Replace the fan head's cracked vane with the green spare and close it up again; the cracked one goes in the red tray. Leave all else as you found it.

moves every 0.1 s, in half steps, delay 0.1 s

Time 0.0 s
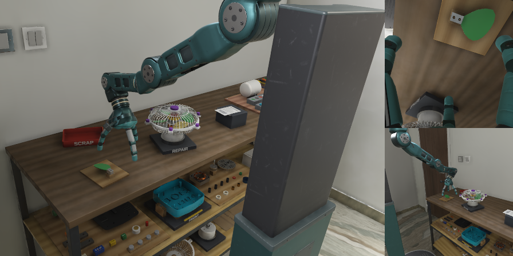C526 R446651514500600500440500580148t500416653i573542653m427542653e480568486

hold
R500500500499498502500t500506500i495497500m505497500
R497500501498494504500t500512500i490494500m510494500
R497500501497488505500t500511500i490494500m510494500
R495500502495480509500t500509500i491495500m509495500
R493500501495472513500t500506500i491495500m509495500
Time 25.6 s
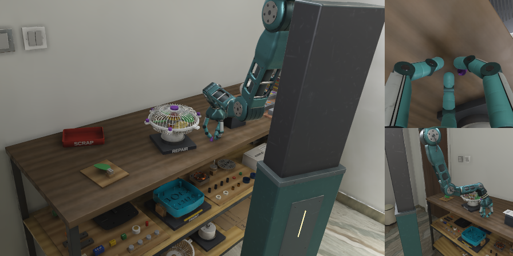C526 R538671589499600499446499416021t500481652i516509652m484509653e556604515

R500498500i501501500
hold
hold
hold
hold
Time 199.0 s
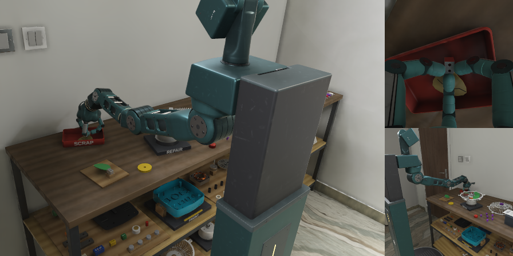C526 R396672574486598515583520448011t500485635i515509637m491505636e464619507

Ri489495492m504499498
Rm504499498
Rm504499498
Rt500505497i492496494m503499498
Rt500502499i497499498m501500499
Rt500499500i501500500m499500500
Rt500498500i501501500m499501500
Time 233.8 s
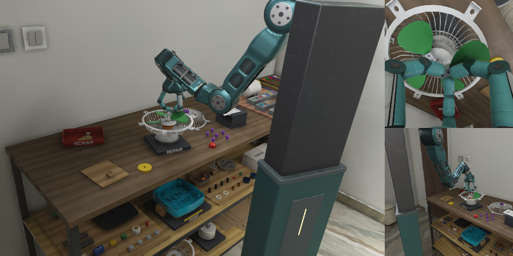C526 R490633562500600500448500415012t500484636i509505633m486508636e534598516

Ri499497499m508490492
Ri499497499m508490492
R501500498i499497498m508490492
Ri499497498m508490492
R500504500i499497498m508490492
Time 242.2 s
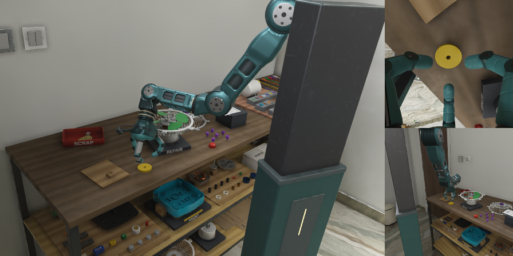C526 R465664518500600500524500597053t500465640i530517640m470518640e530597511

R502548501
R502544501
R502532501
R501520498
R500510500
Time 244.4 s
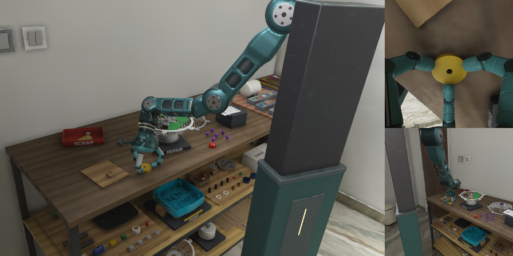C526 R466675518500600501524500597045t500469637i527516636m473515636e528596512

R500494500t500506497i492495496m508495496
R501480503
R504464506498502499500t500506497i491494495m509494495
R505446512498504499500
R508428520500508500500
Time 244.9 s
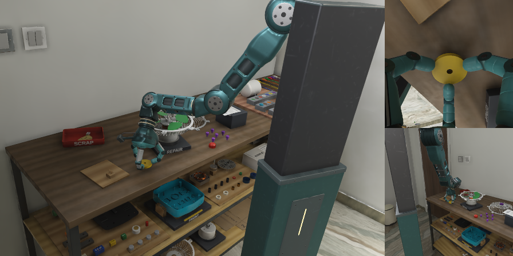C526 R466670519500600500525500597045t500469637i527516637m473515636e529597511

R510414525500510500500
R512408529500512500500
R513408536501514498500
R516414544499518497500
R520424557498522499500
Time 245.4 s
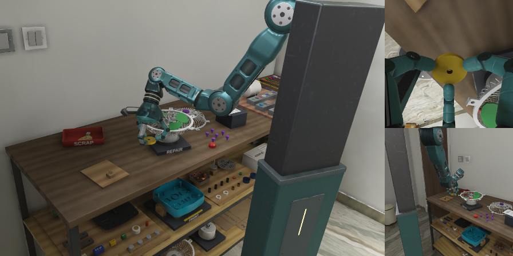C526 R469647527500600500535500594045t500469637i527516637m473515636e533598513

R526438572500528500500
R531450581501532498500
R532456586501534498500
R533460589500534500500
R533464589500534500500
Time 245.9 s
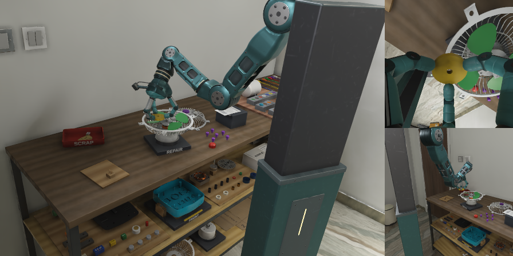C526 R476632548500600500560500580045t500469637i527516637m473515636e534596521

R531464585500534500500
R528468577501532498500
R523474561501524498500
R516484539500516500500
R508490520500508500500
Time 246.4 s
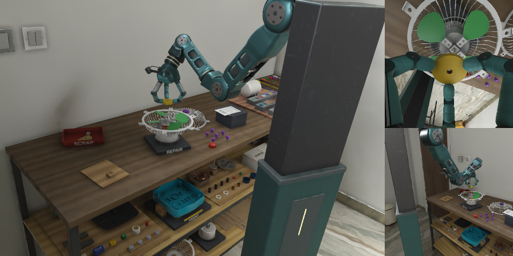C526 R483623567500600499579500562045t500469637i527516637m473515636e536593532

R503496508
R501498503503500499500
hold
R500500500
hold
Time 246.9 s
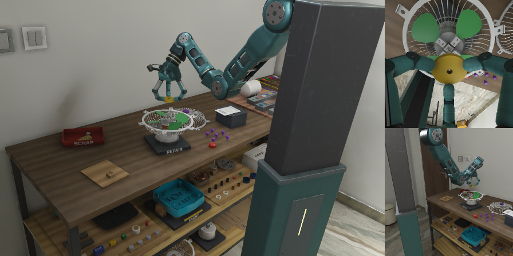C526 R484623569500600500580500560045t500469637i527516637m473515636e536592533

hold
R500506500
R500514500
R501528498i491494496m509494495
R501538498
R501546498
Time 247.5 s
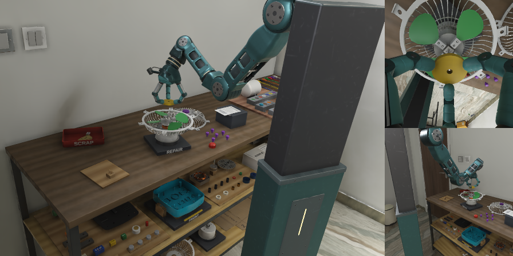C526 R484627569500600500580500560045t500469637i527516637m473515636e537593533

R498548499
R498544499
R501536498
R501526498
R500520500
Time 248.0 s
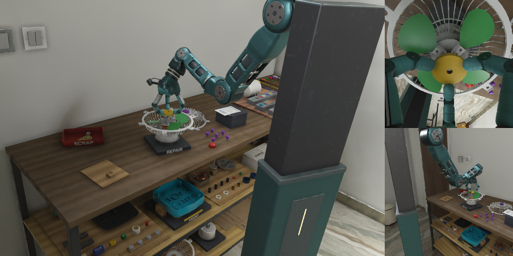C526 R484638569500600500580500560045t500469637i527516637m473515636e539595530

R500516500
R500516500
R500514500i491494496m509493495
R500512500i492494496m509493495
R500508500i492494496m509493495
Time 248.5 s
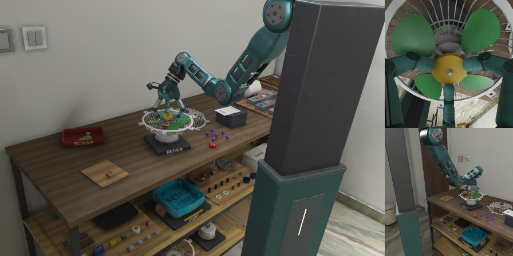C526 R484642569500600500580500560045t500469637i527516637m473515636e539595529

R500506500i492494496m509493495
Ri491494496m509493495
Ri492494496m509493495
Ri492494496m509493495
Ri492494496m509493495
Rt500505498i494495497m507495496
Rt500502499i498498499m502498499
Rt500500501i501500500m499500500
Rt500498502i501501500m499501500
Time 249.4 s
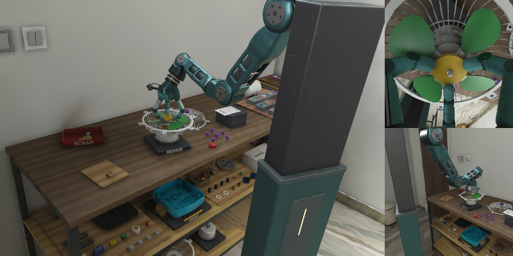C526 R484643569500600500580500560045t500469637i527516637m473515636e539595529

Rt500498503i502501502m498501502
Rt500497504i503502503m497502503
Rt500497504i503502504m497502504
Ri502501502
Rt500500499
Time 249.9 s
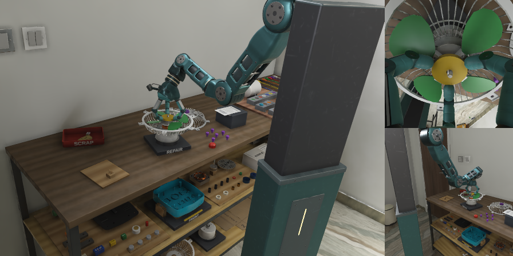C526 R484643569500600500580500560052t500466641i530517639m470517639e540595529

hold
Rt500500498
Rt500499501i501501502m500500501
hold
hold
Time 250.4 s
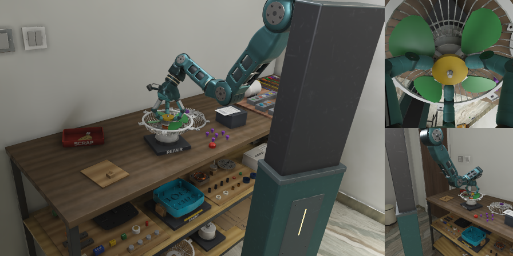C526 R484643569500600500580500560053t500466640i531518640m469518641e540595529

hold
Rt500499501i501501501
R500500500
R500494500
R502482501500502500500
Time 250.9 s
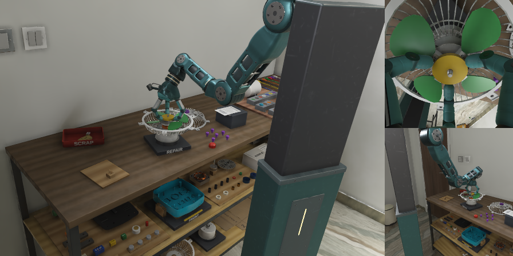C526 R484643569500600500580500560054t500465641i531518642m469518641e540595529

R502466501
R513456500500510500500i500500499
R530450499498524499500
R552458499498542499500t500499500i499500499
R576472501500560500500
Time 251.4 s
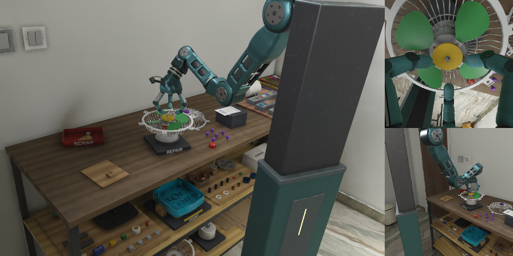C526 R487634569500600500585500553055t500465642i532518642m469518641e541596529

R595494499500572500500
R602510498500578500500
R604522499500582500500
R604530499500582500500
R599538499501578498500
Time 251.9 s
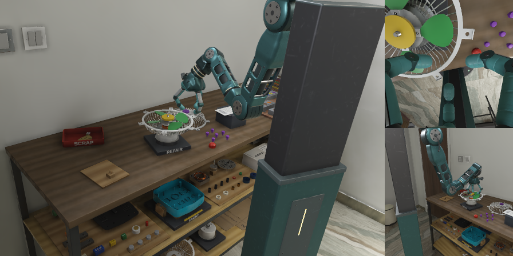C526 R511633569499600500599501490055t500464642i531518641m469518641e557604516

R590546499501572498500
R574560500501560498500
R554576500501544498500
R533586501501526498500
R515588501501512498500
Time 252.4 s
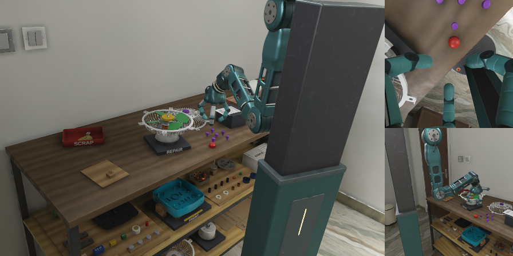C526 R532647570499600500576501435055t500464642i531518641m469518641e567607498

R504574500
R501552498
R500528500500500500500
R500512500
hold
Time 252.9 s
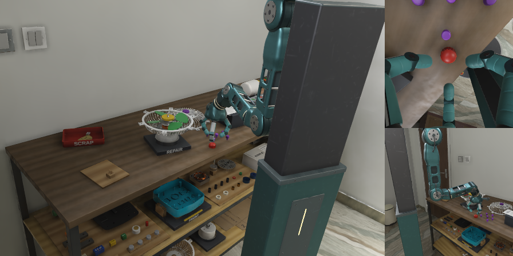C526 R535663570500600500572500431055t500464642i531518641m469518641e568607495

hold
hold
R499510502t500505495i495497495m504498495
R499520502
R499530502m504498496
